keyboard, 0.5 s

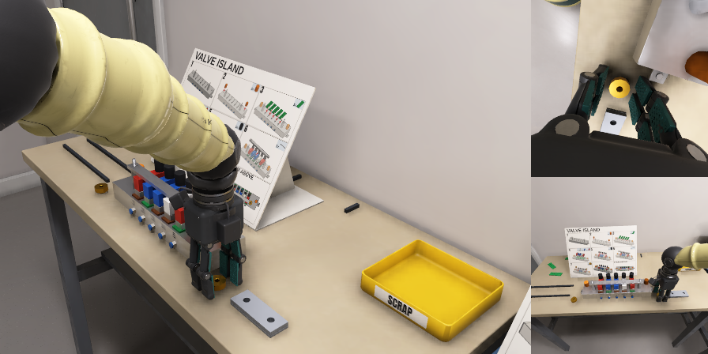R -79 547 720, 0 100 1, 77 0 64, 44. Camera 570, 0 45 89, 100 0 0

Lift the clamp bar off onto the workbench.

> a7 r70 w12 x18
